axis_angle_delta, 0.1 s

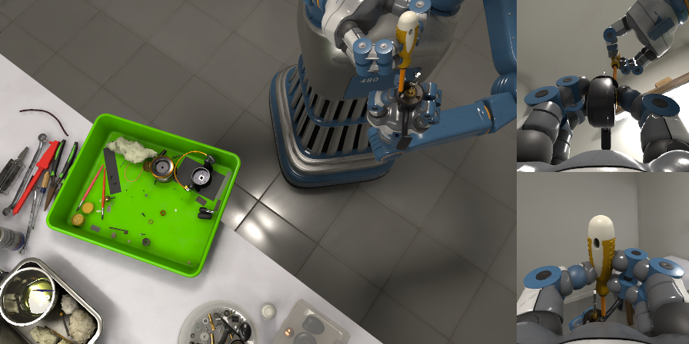R 405 -181 466, 87 46 17, 49 -85 -21, 11, tips 0 -17 107, 16 17 109, -15 16 109. L 414 -126 324, 5 -17 98, -33 -93 -14, 23, tips 0 23 115, 15 -22 117, -15 -22 117. Camera 687 -402 901, -31 4 -95, 14 99 0

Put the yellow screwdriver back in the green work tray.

right position: 0.0 0.1 0.0; rotation: -1.00 -0.05 0.03 0.1; gripper: 0.0; thumb: 0.0 0.8 -0.5; index: -0.1 -0.7 -0.4; middle: 0.0 -0.5 -0.3
left position: 0.0 0.0 0.1; rotation: -0.80 -0.60 0.03 0.1; gripper: 0.7; thumb: 0.0 -1.6 -0.9; index: -0.9 1.3 -0.7; middle: 0.9 1.3 -0.7
